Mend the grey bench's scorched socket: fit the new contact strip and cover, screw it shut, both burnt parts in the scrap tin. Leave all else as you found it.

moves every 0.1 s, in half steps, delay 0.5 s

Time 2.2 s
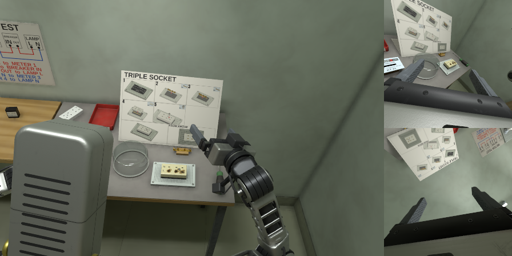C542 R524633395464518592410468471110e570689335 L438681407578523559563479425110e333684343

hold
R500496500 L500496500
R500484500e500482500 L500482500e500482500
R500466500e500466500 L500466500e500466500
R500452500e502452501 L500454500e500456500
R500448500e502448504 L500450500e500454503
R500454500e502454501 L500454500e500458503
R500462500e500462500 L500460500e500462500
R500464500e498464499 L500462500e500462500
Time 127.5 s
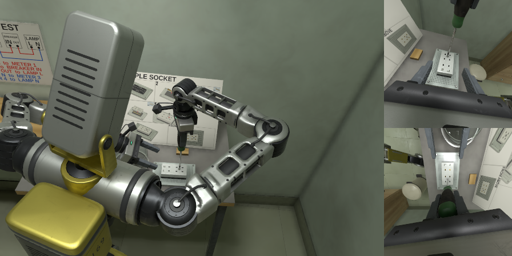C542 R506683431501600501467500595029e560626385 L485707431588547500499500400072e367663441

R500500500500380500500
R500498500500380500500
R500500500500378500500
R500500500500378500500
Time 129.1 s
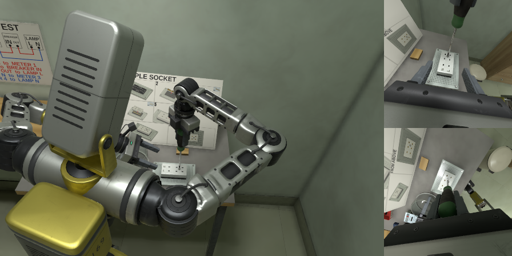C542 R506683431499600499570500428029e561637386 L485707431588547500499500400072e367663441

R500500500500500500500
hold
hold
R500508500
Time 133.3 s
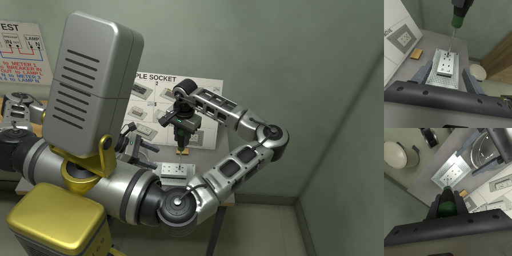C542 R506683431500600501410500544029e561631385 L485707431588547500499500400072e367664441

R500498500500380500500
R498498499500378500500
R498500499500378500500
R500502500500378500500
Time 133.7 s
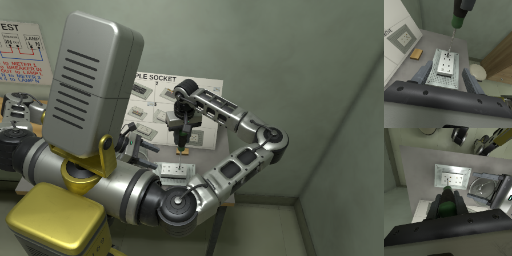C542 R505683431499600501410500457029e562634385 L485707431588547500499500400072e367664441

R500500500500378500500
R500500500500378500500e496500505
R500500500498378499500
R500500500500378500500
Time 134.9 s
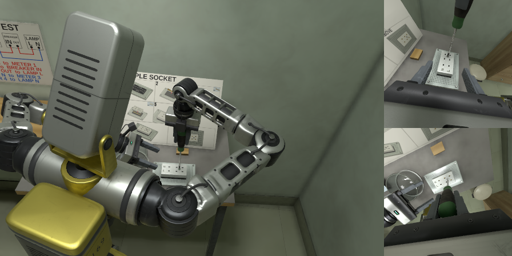C542 R505683431500600499598500481029e561639387 L485707431588547500499500400072e367664441

R502512501500550500500
R500506500500594500500
R500506500500616500500
R500506500500622500500e505494494
R500506500500624500500
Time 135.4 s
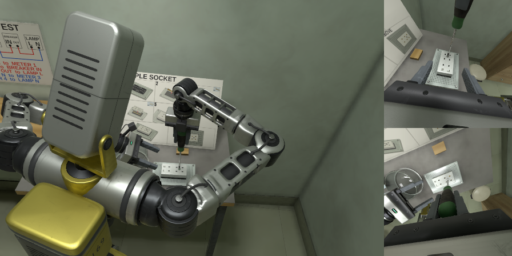C542 R505684431500600499599499486029e561639387 L485707431588547500499500400072e367664441

R500506500500622500500
R500506500500622500500
R500506500502622501500e501488496
R500506500502624501500
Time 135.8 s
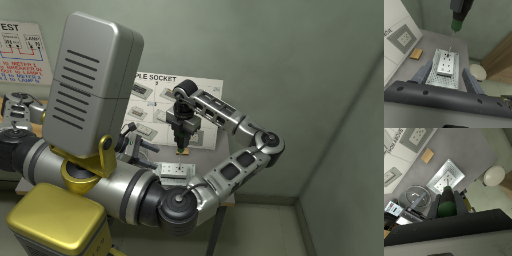C542 R505685431500600499576499435029e561639387 L485707431588547500499501400072e367664441

R499506502502624501500
R499506502500622500500
R499506502500622500500
R499506502502622501500
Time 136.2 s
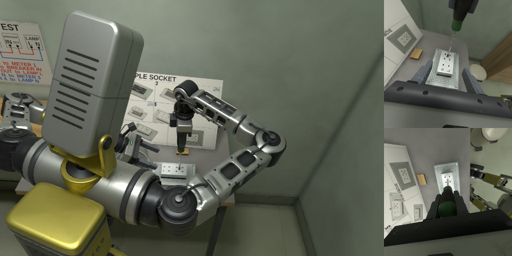C542 R506685431499600499497499400029e562638386 L485707431588547500499501400072e367664441

R499506502503622500500
R499506502502624501500e500488497
R500506503502624501500
R500506503502622501500
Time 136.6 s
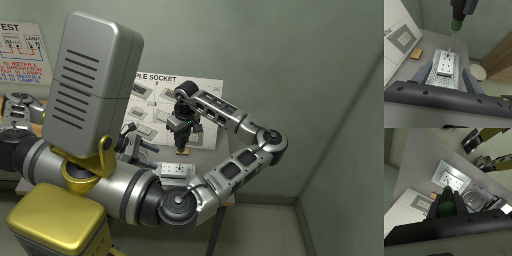C542 R506685431499600500420499440029e562635386 L485707431588547500499500400072e367664441

R499506502501622498500
R499506502501622498500
R502506501501622498500
R502506501502624501500e500488497
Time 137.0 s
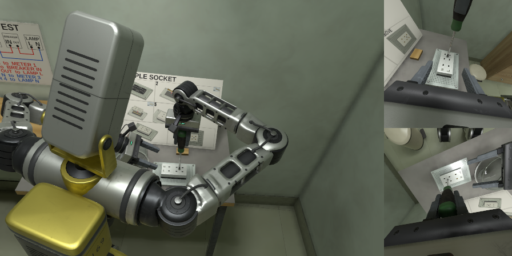C542 R505685431500600501403500525029e562633385 L485707431588547500499501400072e367664441

R502504501500616500500
R500498503501574498500
R500492500501520498500
R500490500500456500500
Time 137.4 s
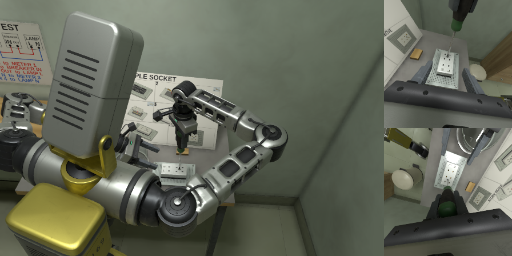C542 R505685431501600501449500586029e561632386 L485707431588547500499500400072e367664441

R500490500500406500500
R502496501500384500500
R500498500500380500500
R500500500500378500500e504510498
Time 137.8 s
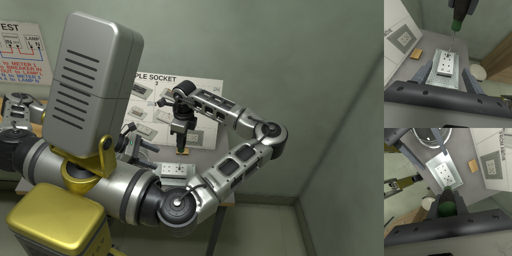C542 R505685431501600500532500595029e560629386 L485707431588547500499500400072e367664441

R500500500502378501500
R500500500500378500500
R500500500500378500500
R499500502500378500500e499504502
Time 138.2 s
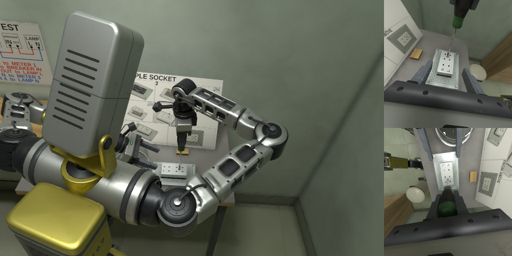C542 R505683431501600501478500598029e561630386 L485707431588547500499500400072e367664441

R500500500500380500500
R500500500500378500500
R500500500500378500500
R500500500500378500500
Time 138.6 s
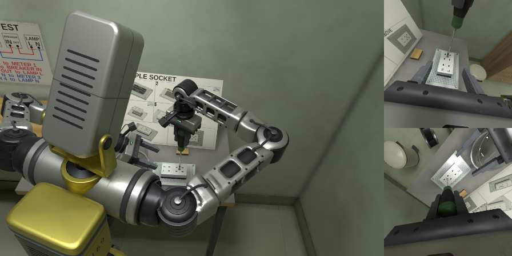C542 R506683431500600501410500544029e562633385 L485707431588547500499500400072e367663441

R500500500500378500500
R500500500500378500500
R500500500500378500500e497500503
R500500500500378500500
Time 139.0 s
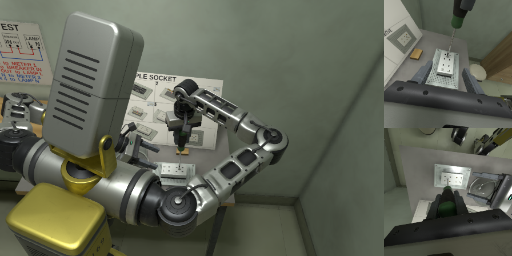C542 R505683431499600501410499457029e562635385 L485707431588547500499500400072e367664441

R500498500500380500500
R500500500500380500500
R500500500500378500500
R500500500500378500500
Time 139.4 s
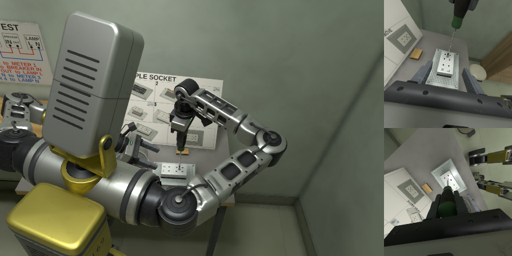C542 R506683431499600500466499406029e562637386 L485707431588547500499500400072e367664441

R500500500500386500500
R500500500498428499500
R500500500498472499500
hold
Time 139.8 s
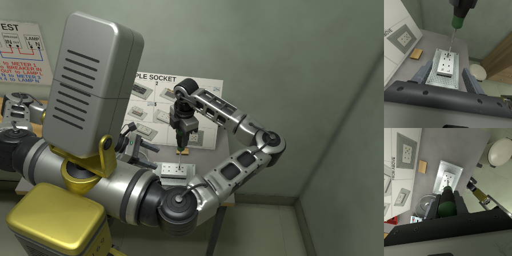C542 R505683431499600499561500421029e561638387 L485707431588547500499500400072e367664441

hold
R500508500
R499514502502508501500
R500512500502550501500
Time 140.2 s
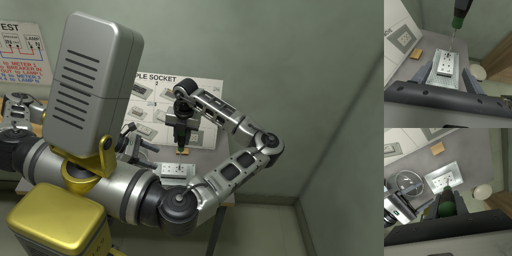C542 R505683431500600499598500481029e561640387 L485707431588547500499500400072e367664441

R500506500500596500500e504496495
R500506500500618500500
R500506500500622500500
R500506500500622500500
